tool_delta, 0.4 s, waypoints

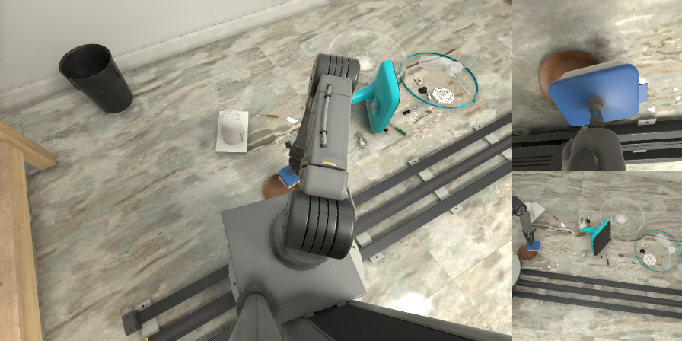R 168 950 428, 0 100 0, 84 0 55, 0. Base. Camera 1057, 0 91 42, 100 0 0

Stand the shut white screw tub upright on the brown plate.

R480440511500500493500 B500500500
